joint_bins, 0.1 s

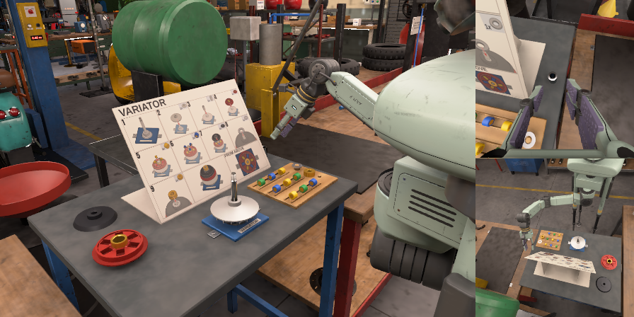R joints 70 87 -61 82 -90 85 -11, 826 -260 99, 52 21 -83, 37 -93 -1, 42. Torso joints 568. Camera 11 487 500, 74 -53 -41, -59 -81 -3

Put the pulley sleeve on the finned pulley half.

123 129 127 122 127 126 127 88 128
